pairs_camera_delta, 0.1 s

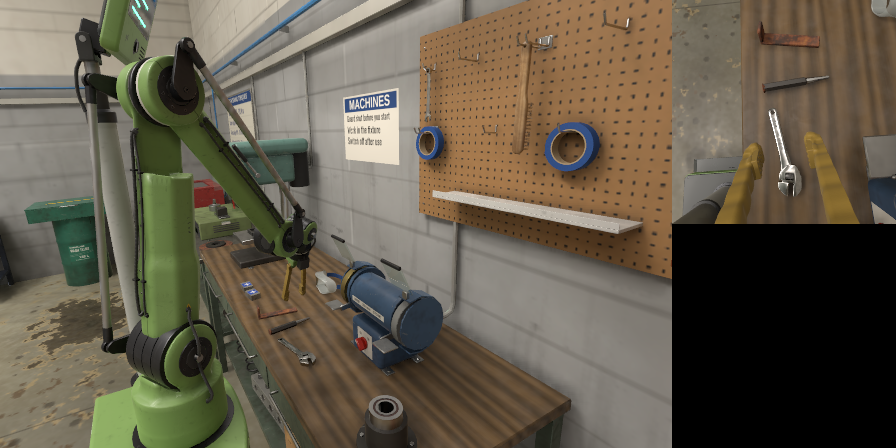R -139 228 1234, -14 84 53, 81 -21 55, 46. Camera 744, -5 -97 -26

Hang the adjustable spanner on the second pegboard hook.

position x=-13 y=+29 z=+18 rotation rx=-1.2 ry=-2.5 rz=+0.0
